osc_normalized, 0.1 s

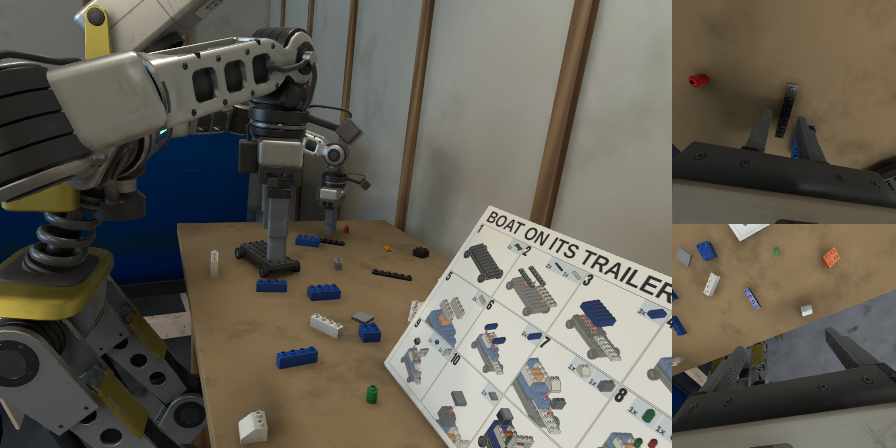R 289 -323 239, 0 0 -100, -1 -100 0, 110. L 502 359 43, 1 0 -100, -42 -91 0, 34. Base. Camera 243 -889 419, 21 94 -27, 98 -19 9

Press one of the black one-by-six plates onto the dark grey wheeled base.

[0.000, 0.000, 0.000, 0.000, 0.000, 0.000, -1.00, -0.007, 0.003, -0.059, 0.000, 0.000, 0.000, 0.39, 0.000, 0.000, 0.000]
